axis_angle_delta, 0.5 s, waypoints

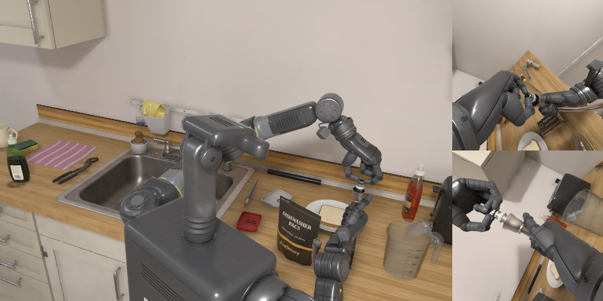R 518 -43 235, 55 78 30, 81 -59 5, 0, tips 63 97 78, 23 43 57, 5 42 52, -12 41 46, -28 38 49. L 497 -94 317, 5 -5 -100, -24 97 -6, 2, tips 19 -35 103, 18 -60 105, 7 -44 67, -10 -42 59, -22 -41 54. Base. Camera -418 -475 865, 64 62 -45, 70 -71 2

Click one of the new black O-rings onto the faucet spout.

right position: 0.0 0.2 0.8; rotation: -0.88 0.44 0.16 2.9; thumb: 0.1 -0.1 0.1; index: 0.0 0.2 -0.1; middle: 0.0 0.3 0.1; ring: 0.0 0.2 0.0; little: 0.0 0.1 -0.1
left position: 0.0 0.2 -1.8; rotation: 0.04 -0.02 1.00 15.9; gripper: 0.0; thumb: -0.1 -0.2 0.1; index: 0.0 0.6 0.0; middle: 0.0 0.0 0.0; ring: 0.1 0.1 0.0; little: 0.1 0.0 0.0
base: 0.0 0.0 0.0
